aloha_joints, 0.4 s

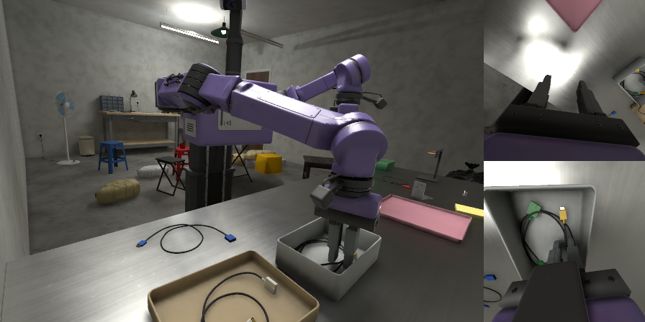R joints 95 8 60 42 -40 -86 -53, 668 -125 27, 5 1 -100, 95 30 5, 15. L joints 128 37 61 107 90 94 70, 467 132 182, 0 0 -100, 63 -77 0, 51. Torso joints 735. Base. Camera 871 -493 277, -80 55 -22, 55 83 6
[2.240, 0.653, 1.059, 1.860, 1.565, 1.641, 1.214, 0.54, 1.657, 0.144, 1.049, 0.737, -0.707, -1.495, -0.933, 0.16, 0.735, 0.000, 0.000, 0.000]

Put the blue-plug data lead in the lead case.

[2.240, 0.654, 1.059, 1.860, 1.565, 1.641, 1.214, 0.54, 1.687, 0.153, 1.053, 0.754, -0.690, -1.522, -0.917, 0.16, 0.735, 0.000, 0.000, 0.000]
